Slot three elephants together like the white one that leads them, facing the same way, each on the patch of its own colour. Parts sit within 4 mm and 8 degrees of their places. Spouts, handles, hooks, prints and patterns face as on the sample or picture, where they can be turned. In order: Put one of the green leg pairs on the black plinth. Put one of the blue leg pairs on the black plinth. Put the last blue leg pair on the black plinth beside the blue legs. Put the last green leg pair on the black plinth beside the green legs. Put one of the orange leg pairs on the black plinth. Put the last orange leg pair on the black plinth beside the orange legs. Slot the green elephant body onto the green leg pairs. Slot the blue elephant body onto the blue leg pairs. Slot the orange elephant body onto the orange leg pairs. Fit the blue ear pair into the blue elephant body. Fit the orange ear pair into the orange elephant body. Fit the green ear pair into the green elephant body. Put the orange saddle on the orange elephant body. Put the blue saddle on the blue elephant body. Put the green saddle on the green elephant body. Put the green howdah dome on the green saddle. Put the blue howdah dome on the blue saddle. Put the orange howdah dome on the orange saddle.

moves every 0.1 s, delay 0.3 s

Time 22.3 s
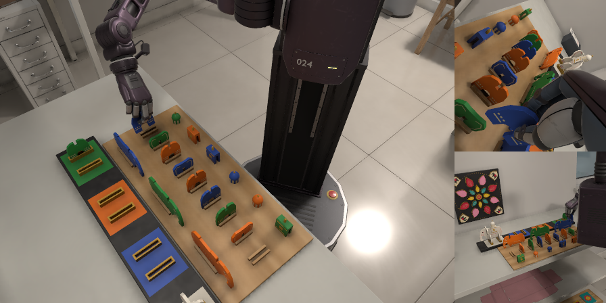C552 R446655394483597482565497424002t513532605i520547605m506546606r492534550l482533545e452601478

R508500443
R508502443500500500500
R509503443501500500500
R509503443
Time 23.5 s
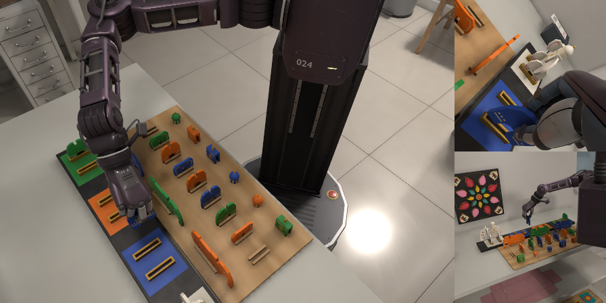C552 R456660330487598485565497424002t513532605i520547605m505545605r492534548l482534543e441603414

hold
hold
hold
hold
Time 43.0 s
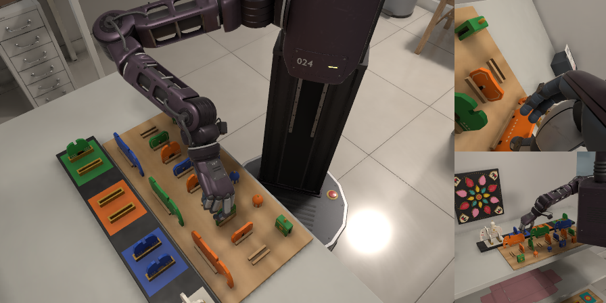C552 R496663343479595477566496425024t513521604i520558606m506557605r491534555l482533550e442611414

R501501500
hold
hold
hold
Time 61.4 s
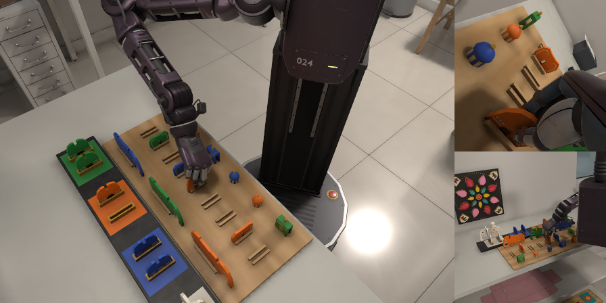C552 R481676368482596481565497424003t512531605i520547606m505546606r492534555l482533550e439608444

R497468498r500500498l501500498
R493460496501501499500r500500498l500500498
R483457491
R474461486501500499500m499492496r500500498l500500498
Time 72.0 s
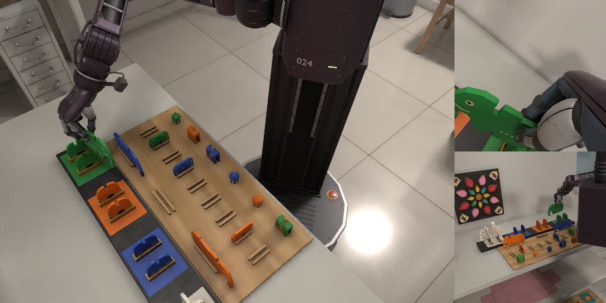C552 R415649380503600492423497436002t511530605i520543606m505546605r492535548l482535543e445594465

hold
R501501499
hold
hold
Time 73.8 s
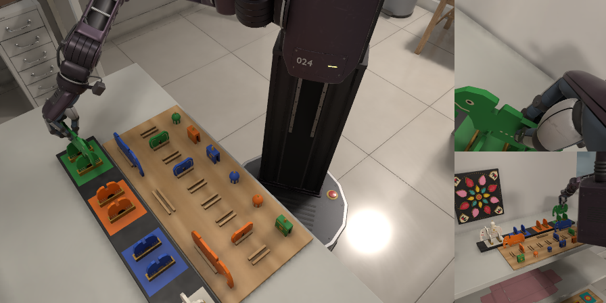C552 R406655384504600493416500446002t512530605i521543606m505546605r491536547l481536543e444595463

R501505500
R501506500
R501506499
R500506499
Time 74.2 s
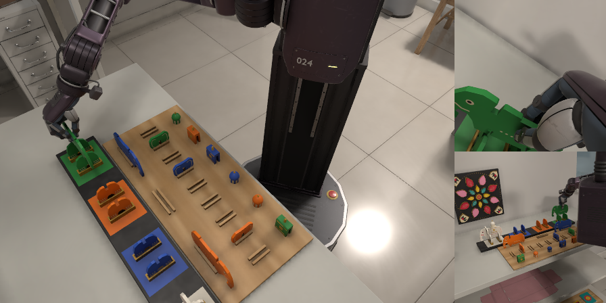C552 R406657384506600494414502450002t512530605i521543606m505546605r491536547l481536543e444595462

R500507500
hold
hold
Rt505516494i498497498
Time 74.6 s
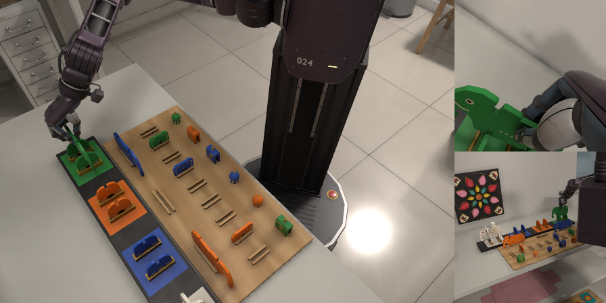C552 R406659384505600494414501449002t512530605i521543606m505546605r491536547l481536543e443596461

hold
hold
hold
hold
hold
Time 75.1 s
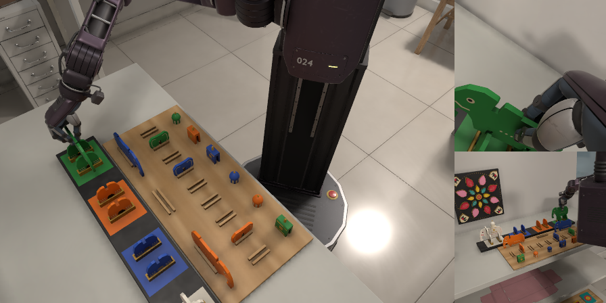C552 R406660384505600494414501449002t512531605i520543606m505546605r491536547l481536543e443596461

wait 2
R500502501500503500500t505518493i499495498m499494497
R500502502500506500500t505522491i499493497m499492496
R500504502t505523490m499491495
R500505501i498493497
R500506500
R501506500
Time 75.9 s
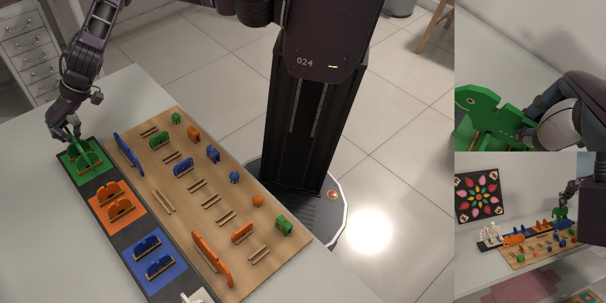C552 R406660385505600493412501453001t512531605i520543606m505546605r491536547l481536543e443596461

Ri498494497m500492496
hold
R500505501
hold
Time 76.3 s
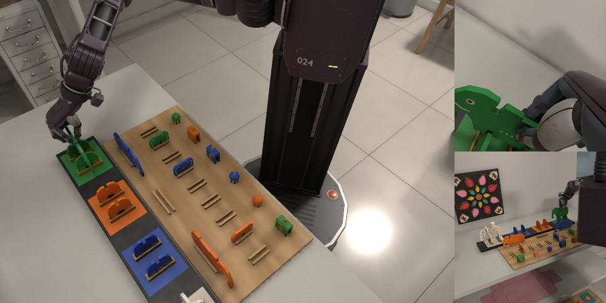C552 R406661384505600493411501454001t512531605i520542606m504546605r491536547l481536543e443596461

hold
R501502500t503512496i499497499m500496498
R501500500500500500500t499500500i500501500m500499500
R501500500t500498500i500502501m500502500
R501498500t500496500i501506502m500504500
R502489500t501491499i500513500m500511500r500500501l500500501
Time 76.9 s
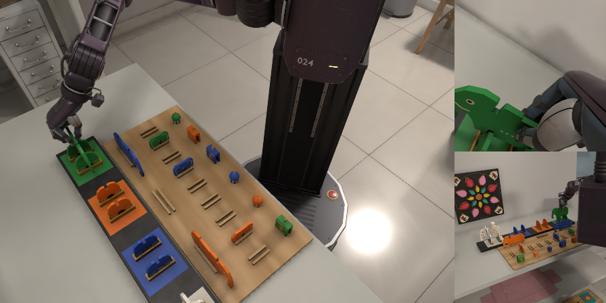C552 R406661384505600493411501454002t511530605i520543606m504546605r491536547l481536543e443596461

R501478500t501490499i499515499m500511500r501497503l501498504
R496469503501498501500t501495500i500513500m501506500r500498505l500499503
R490467508501495502500i500504499m501502500r500499503l501498504
R478476517503491503500r500500502l500500503
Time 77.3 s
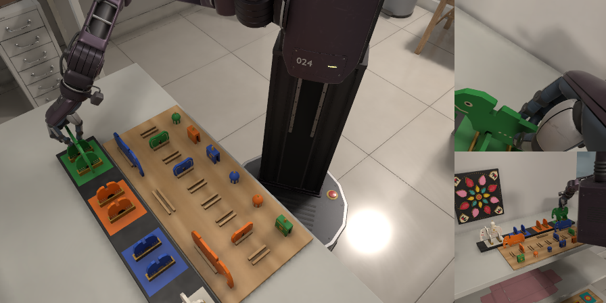C552 R406657385505600493411501454021t512522604i520554606m504556605r491535548l482535544e444595462

R470491524504488503500r500501503l500500501
R470508524504487503500l500500501
R478521518504489503500r500500503l500500501
R488530510503493502500
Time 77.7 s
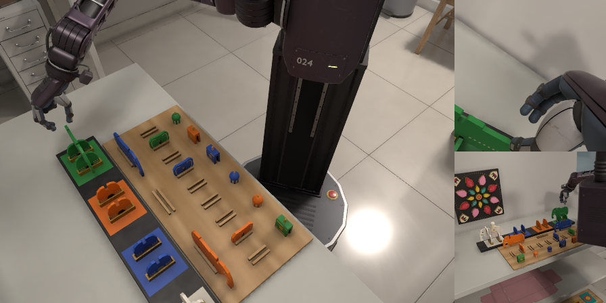C552 R399648390503600496417500445025t512520605i520558605m505558605r492534552l482534548e445593466

R497534503
R502532498l501500501
R503527497
R503516497
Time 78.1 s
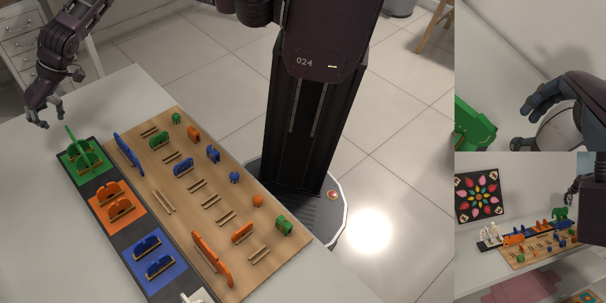C552 R392658395500600500423500436025t512520605i520558605m505558605r492534555l481534549e445594464

R503508497l500499500
hold
Rl500499501
hold
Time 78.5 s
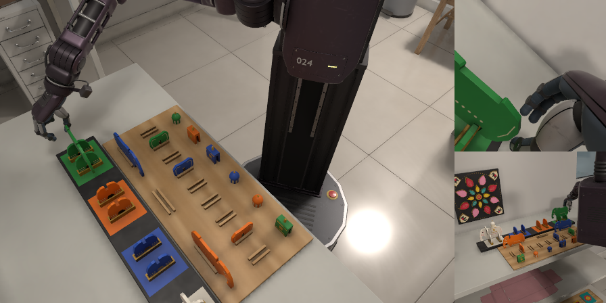C552 R393666395500600500423500436025t512520605i520558605m505558605r492534555l482534550e444595462

hold
R502499498
R503499497500500501500
R504499497
R503499498
R503499498
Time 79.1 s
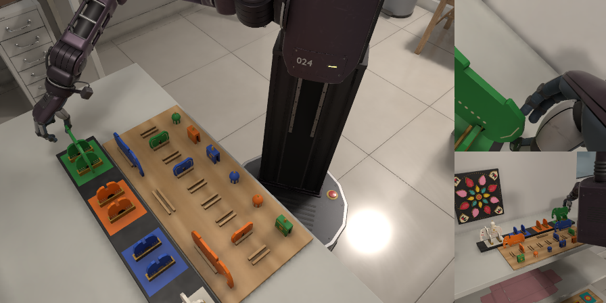C552 R393666394500600500423500436025t512520605i520558605m505558605r492534555l482533550e443595462

Rt501501500
R502500498
hold
hold
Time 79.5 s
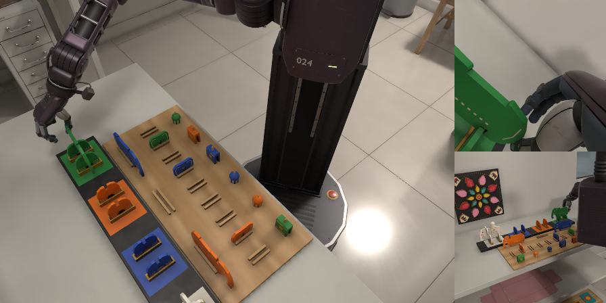C552 R394666393500600500423500436025t511521605i520558605m505558605r492534555l482533550e443595462

R502499498t502500500
Rt503500500
hold
hold
R502500498
R503500497t504501500
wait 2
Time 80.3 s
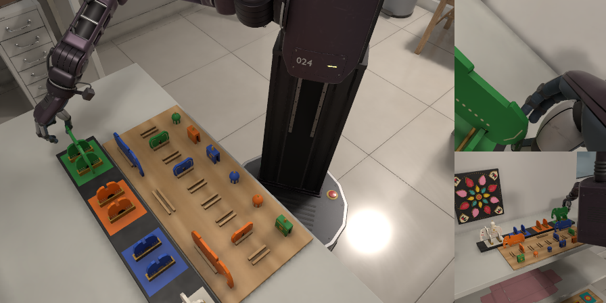C552 R394666393500600500423500436025t511521604i520558605m505558605r492534555l482533550e443595462

Rt505500500
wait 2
R499498502
R497494504t505500500
R497485505e502500506
R498476504500500500500e504499509
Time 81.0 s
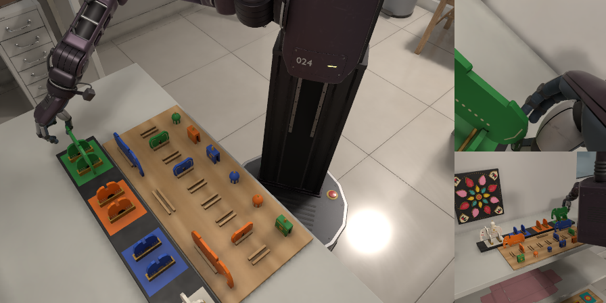C552 R394666393500600500423500436024t512521604i520558605m505558605r492534555l482533550e443595462

R500470502t498500500
R502468499t497500500
R509471493498501500500t497500500
R517476487497501499500
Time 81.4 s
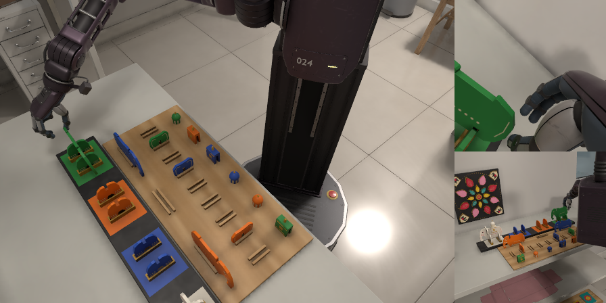C552 R393659394500600500423500436024t516521604i520558605m505558605r492534555l482533550e445594465

R527484480495501499500
R532491477495501499500
R529501479495501499500
R521507484496501498500
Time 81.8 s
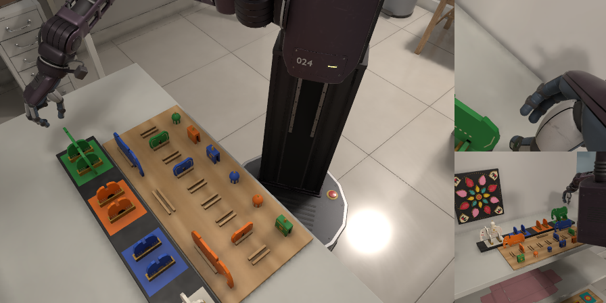C552 R397649391500600497423499437024t513521604i520558605m505558605r492534555l482533550e446593467

R511507491
hold
hold
hold
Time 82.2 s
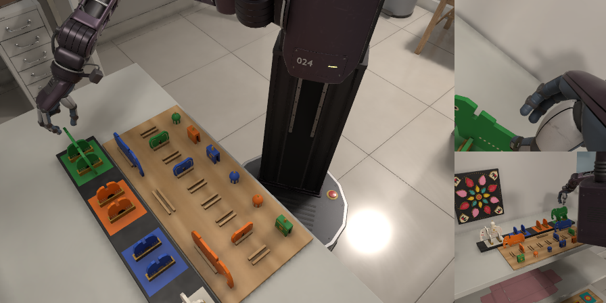C552 R407649384502600491422496438024t513521604i520558605m505558605r492534555l482533550e445594466

R500511498500498500500t499504500i500496500m500495500
R499521496500497500500
R499526496t500504500i500496500m500495500
R500522498t500504500i500496500m500495500
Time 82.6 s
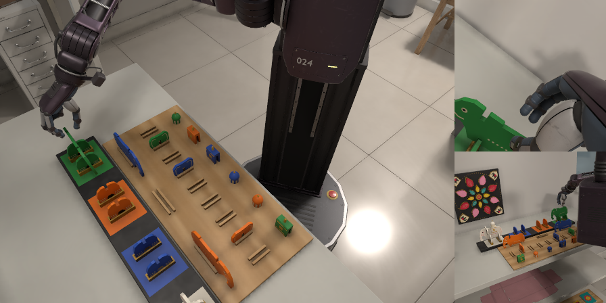C552 R407651384503600491422496438022t513522604i520557605m505557605r492534555l482533550e445594465

R501516500i500496500m500495500
R501509500t500504500i500495500m500495500
Rt500504500i500495500m500495500
Rt500504500i500495500m500495500
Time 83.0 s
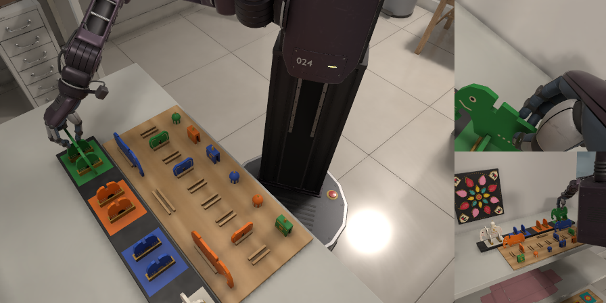C552 R407660383503600491423496436011t513527604i520551605m505550605r492534555l482533550e444595463

R501500500t500499500i500495500m500495500
Ri500495500m500500499
Rt500506498i500499499m500498498l500500499
Rt501512497i499498499m500497498r500500498l500500498
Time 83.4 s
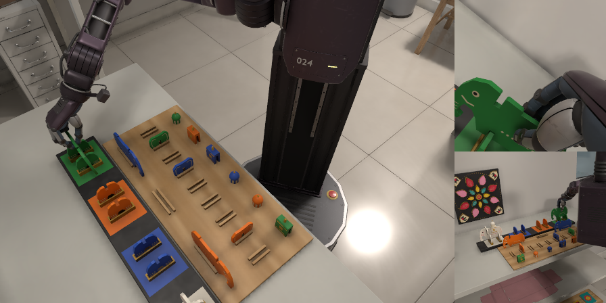C552 R407661383503600491423496436004t513529605i520546606m505545606r492534555l482533550e444595462

Rt501515496i499497498m500494498l501500498
Rt501512496m499494497r500500497l501501498
Ri499494497m499492496l501501498
Rr500500498l501500498
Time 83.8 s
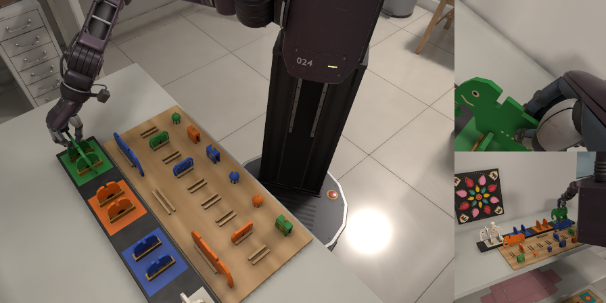C552 R407661383503600491423496436002t513531604i520546606m506545606r492534554l482533548e444595462

Rr500500498l500500498
Rt502517493i498493497m499491495r500500498l500500498
R501501499t502519493i498492497m499490495r500500498l500500498
R502502499500501500500r500500498
R502504500r500501498l500501498
R501504500
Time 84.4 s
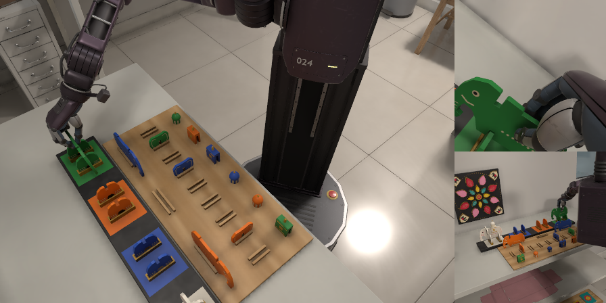C552 R407661383503600491423496436001t513531604i520545605m506545605r492534550l482533545e444595462

hold
Ri497491496r500501499l500501499
hold
R501502500
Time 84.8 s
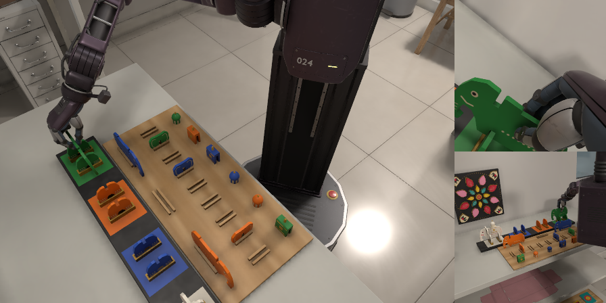C552 R407662383503600491423496437001t513532604i521545605m507545605r492535548l482534543e444595462

Rt503522490i498489495m497487493r499501500
Rt505533481i497484492m497482489l500500501
R501502500499500501500t506536478i496482491m496480487
R500502504493500503500
R500503507488500505500i497481490r500500499
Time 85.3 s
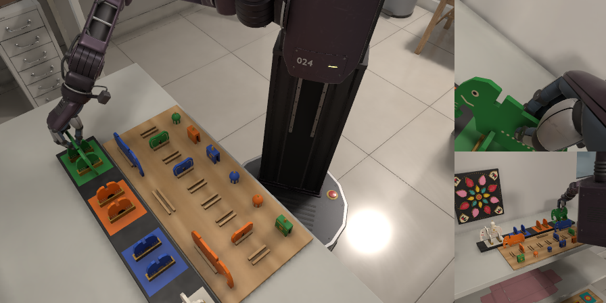C552 R407662383503600491423496437000t513532604i520545605m506545605r491536547l482535543e444595462

R501504507490499504500l500500499
R501505504495499501500
R500505501499500500500
hold
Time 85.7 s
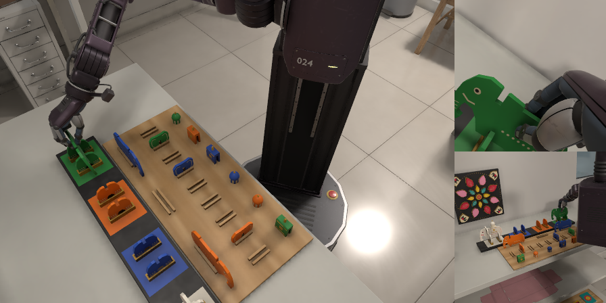C552 R407662384498598479423485437000t514533604i519546605m506545605r491536547l481535543e445595466

hold
hold
R501504500501501499500
R500506501501502499500t504534479m497479486
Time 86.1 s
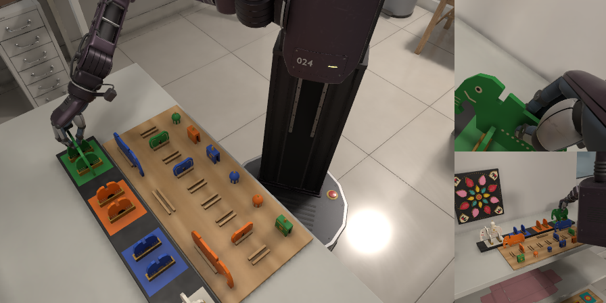C552 R407663384498598478423485438000t514533604i519546605m506545605r491536547l481535542e445595466

R500508502
R500510502500500501500
R500509502
hold
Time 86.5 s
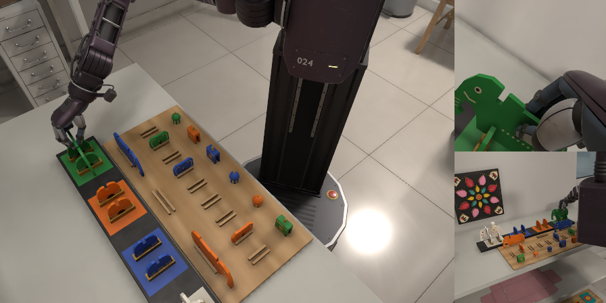C552 R407664384499598478422485439000t513533604i519545605m506545605r491536547l481535542e445595465

R500504501
R501502500
R501501500
hold
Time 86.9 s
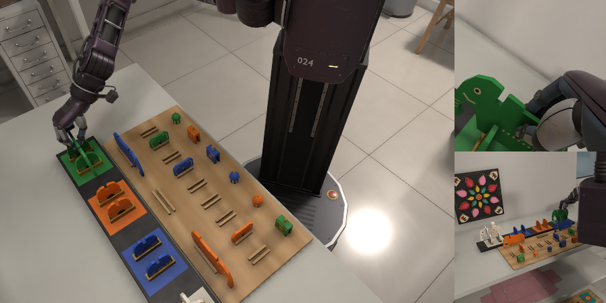C552 R407665385498597478423484438000t513533604i519545605m506545605r491536547l481535542e445595466

hold
R501501500t503527486i497485493m498483490
R501500500500500500500t501510497i499495498m499494497
Rt500499500i499501500m500501500
R501498499t500498500i498504500m500503500
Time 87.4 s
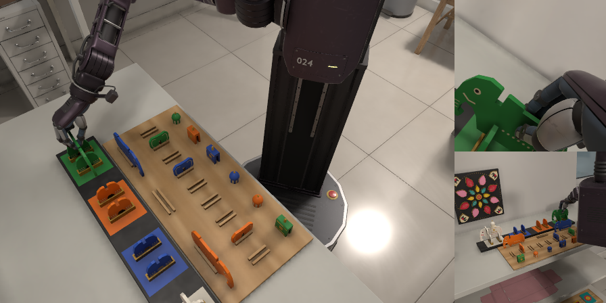C552 R407664385498598478423484438000t513533604i521545605m506545605r491536547l481535542e445595466

R501488499t500496500i500505500m500505500e502499504
R503476500t500489499i499512499m500513499r500499503l501499503e505498510
R512471502502500500500t500490500i500509500m500510500l500499502e507494513
R523475505503500499500t499494500m500506500r500499506l501498505
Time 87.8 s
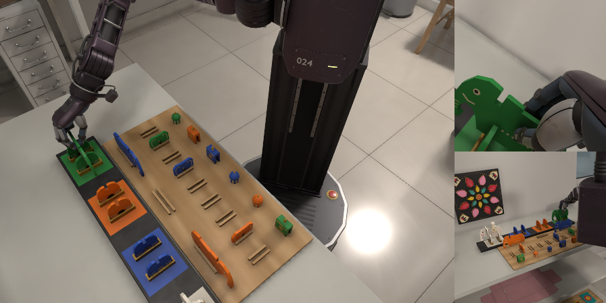C552 R407663385498598478423485438007t513529604i520549605m505548606r491536547l481535542e446595467

R535491507505499498500r500499503l500499502
R543505509506499498500r500500502
R545515509507499498500r500500502l500500501
R540517508506500498500
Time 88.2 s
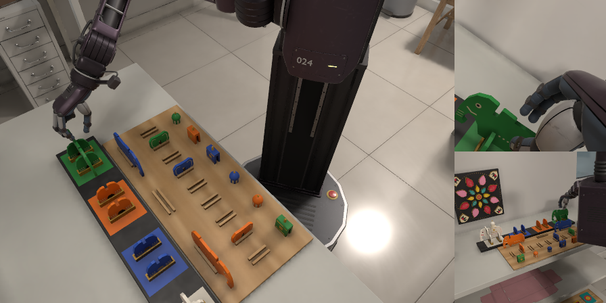C552 R414654387499598481423487438025t513520604i520558605m506558605r491534552l482533547e448592472

R530519506505500498500
R520517504503500498500r500500502l501500501
R510511501l501500501
R505505500l501500501
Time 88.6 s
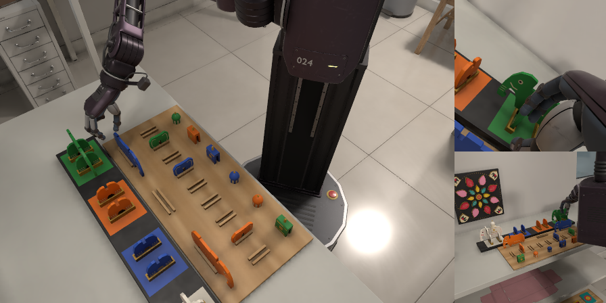C552 R430661391501599489423494437025t512520604i520558605m506558605r491534554l482533548e449592473

R502501499l500500502
hold
Rl500500501
R500505499501500500500t500504500i500495500m500495500
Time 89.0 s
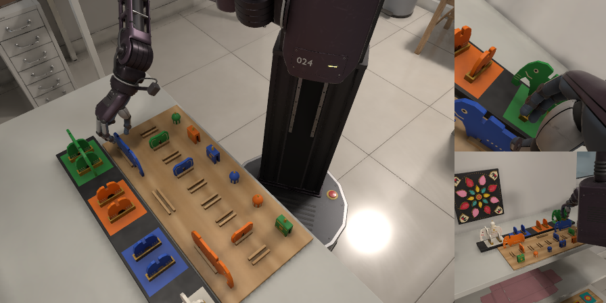C552 R432663391503600490423496436025t512520604i520558605m506558605r491534555l482533550e449593472

R500516499
R501523499t500504500i500495500m500495500
R501524499t500503500i500495500m500495500
R501518499t500503500i500495500m500495500
R501512500t500503500i500495500m500494500
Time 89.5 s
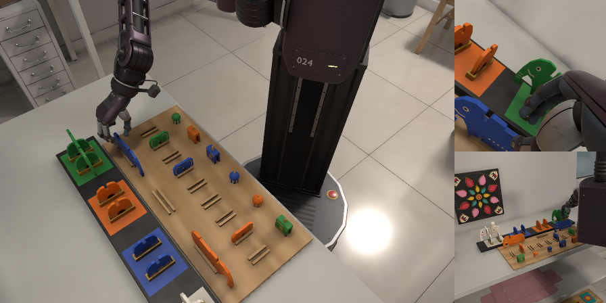C552 R432667391503600491423496436017t512524604i520553605m506554605r491534555l482533550e447594470

R500506500t500504500i500495500m500494500
Ri500494500m500494500
R501500499t500504501i500495500
Rt500502500i499498499m500498499
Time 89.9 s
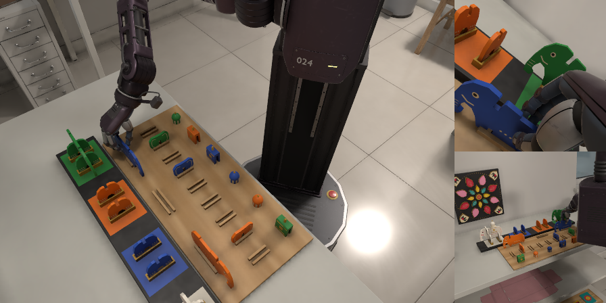C552 R432674391503600491423497436008t513527604i520548606m506547606r491534555l482533550e446596468

Rt501507497i499498498m499497497r500500499l500500499
Rt502512495i499496497m499495496r500500497l501500498
R501495499t502513495
R501485498t502514496i499495497m500494498l501500498
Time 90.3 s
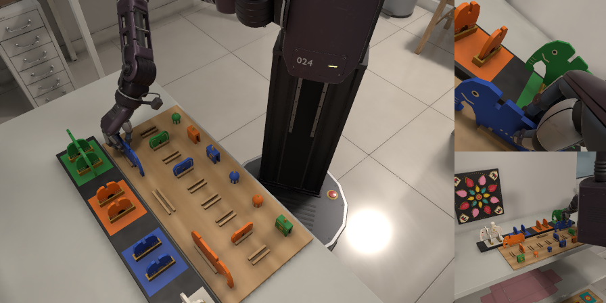C552 R432674391503600491423496436003t512528605i520543606m506544606r491534555l482533550e446596467

R504475490t501513496i498494498r500500498l501500498
R509469477r500500498
R515470463t501512496m499493497r500500498l500500498
R519476453
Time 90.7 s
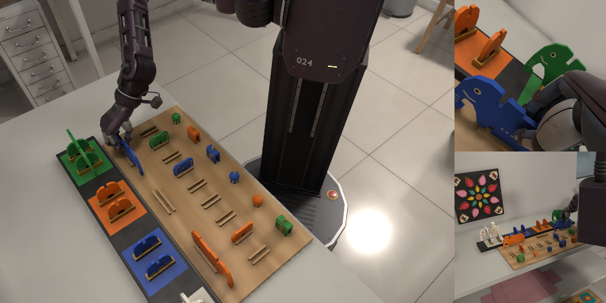C552 R432671391503600491423496437002t513530604i520544605m506544605r492534553l483533548e446595469

R521483448i499493497r500500498l500500498
R521486446
R521488446
R522488446i498494498r500501498l500501499
